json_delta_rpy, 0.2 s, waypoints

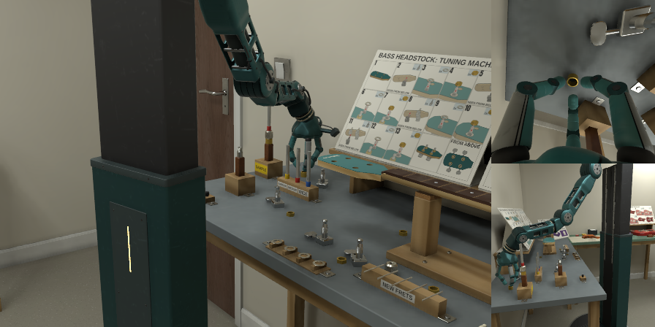R 605 105 880, 1 6 -100, -95 31 1, 30, tips 0 -24 153, 20 11 152, -20 12 153. Base. Camera -857 -884 1362, 74 62 -26, 64 -77 0

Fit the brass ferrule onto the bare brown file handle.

{"arm": {"position": {"x": 1.1, "y": 0.6, "z": 0.0}, "rotation": {"roll": 0.3, "pitch": -0.4, "yaw": 0.1}, "thumb": {"thumb_x": 0.0, "thumb_y": -0.7, "thumb_z": 0.1}, "index": {"index_x": 0.0, "index_y": 0.6, "index_z": 0.1}, "middle": {"middle_x": -0.4, "middle_y": 0.3, "middle_z": 0.5}}}
